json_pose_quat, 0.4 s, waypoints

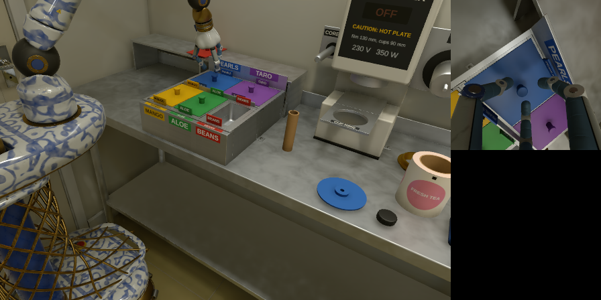R 581 -214 1033, 31 -2 -95, 45 -88 16, 47, tips 0 -32 146, 27 16 146, -27 16 147. Base. Camera -358 -887 1425, 70 44 -56, 56 -83 5
{"arm": {"position": [0.581, -0.214, 1.033], "rotation": [0.047, 0.957, 0.244, 0.151], "gripper": 0.047, "thumb": [0.000, -0.032, 0.146], "index": [0.027, 0.016, 0.146], "middle": [-0.027, 0.016, 0.147]}, "base": [0.000, 0.000, 0.000]}

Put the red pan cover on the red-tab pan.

{"arm": {"position": [0.674, -0.116, 1.076], "rotation": [0.042, 0.953, 0.253, 0.161], "gripper": 0.049, "thumb": [0.000, -0.033, 0.146], "index": [0.028, 0.016, 0.146], "middle": [-0.028, 0.017, 0.146]}}
